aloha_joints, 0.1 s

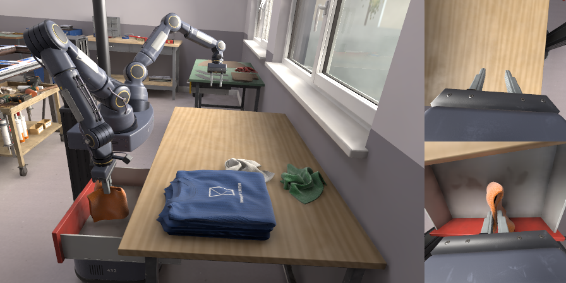R joints -56 -33 -129 126 -58 32 -29, 100 -457 812, 0 14 -99, -2 -99 -14, 9. L joints 23 32 -4 72 6 79 -119, 494 376 1016, -1 -42 -91, -100 2 0, 44. Torso joints 541. Base. Camera 425 -1348 1421, 4 91 -41, 100 -1 7
[0.406, 0.559, -0.068, 1.255, 0.112, 1.375, -2.083, 0.40, -0.973, -0.571, -2.254, 2.205, -1.015, 0.557, -0.508, 0.09, 0.541, 0.000, 0.000, 0.000]

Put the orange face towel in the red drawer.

[0.406, 0.558, -0.068, 1.255, 0.112, 1.375, -2.083, 0.40, -0.968, -0.585, -2.247, 2.192, -1.002, 0.572, -0.526, 0.05, 0.540, 0.000, 0.000, 0.000]
